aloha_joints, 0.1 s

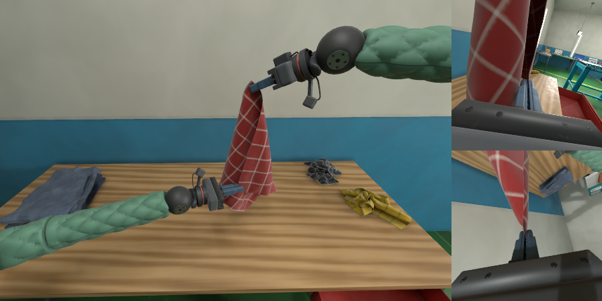R joints 125 57 -106 125 94 -31 -158, 699 -85 1395, 51 72 -47, -81 58 1, 2. L joints 53 47 -74 123 61 -5 2, 651 -48 1063, 31 -95 -4, -95 -31 0, 2. Torso joints 747. Base. Head 0 31. Camera 152 -1 1528, 85 0 -53, 0 -100 0
[0.925, 0.822, -1.293, 2.152, 1.057, -0.093, 0.029, 0.02, 2.186, 0.987, -1.851, 2.177, 1.640, -0.535, -2.755, 0.02, 0.747, 0.000, 0.000, 0.000, -0.001, 0.549]

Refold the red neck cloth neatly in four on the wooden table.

[1.024, 0.860, -1.390, 2.153, 1.105, -0.068, 0.027, 0.00, 2.230, 0.966, -1.888, 2.187, 1.541, -0.578, -2.580, 0.00, 0.747, 0.000, 0.000, 0.000, -0.001, 0.550]
